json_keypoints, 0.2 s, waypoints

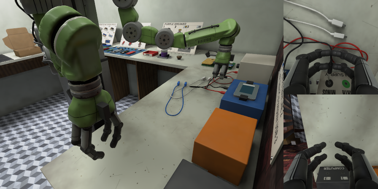R 436 -308 960, 0 0 -100, 0 100 0, 21, tips 18 -19 147, 18 19 147, -18 19 147, -18 -19 147. L 522 429 886, -1 0 -100, -3 100 0, 0, tips 18 7 131, 18 -6 131, -18 -11 129, -18 11 129. Base. Camera 695 -443 1244, -57 66 -48, 78 63 -7
{"right": {"points": [436.1, -308.0, 1080.0, 435.9, -328.8, 960.0, 435.9, -287.3, 960.0], "thumb": [18.4, -18.9, 146.6], "index": [18.4, 18.6, 146.6], "middle": [-18.4, 18.6, 146.6], "ring": [-18.4, -18.6, 146.6]}, "left": {"points": [523.4, 428.8, 1005.6, 521.9, 438.8, 885.6, 522.5, 418.8, 885.6], "thumb": [18.1, 6.8, 131.4], "index": [18.4, -5.8, 131.0], "middle": [-18.4, -11.0, 128.5], "ring": [-18.4, 10.8, 128.9]}, "base": [0.0, 0.0, 0.000]}

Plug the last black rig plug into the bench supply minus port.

{"right": {"points": [436.1, -307.9, 1080.0, 436.0, -328.7, 960.1, 436.0, -287.2, 960.0], "index": [18.4, 18.8, 146.3], "middle": [-18.4, 18.9, 146.3], "ring": [-18.4, -18.9, 146.3]}, "left": {"points": [526.3, 428.6, 1006.2, 523.1, 438.5, 886.2, 524.0, 418.6, 886.2], "thumb": [18.2, -11.1, 116.2], "index": [18.4, 20.4, 108.8], "middle": [-18.4, 12.7, 111.4], "ring": [-18.4, -13.4, 111.5]}, "base": [0.1, 0.0, 0.000]}
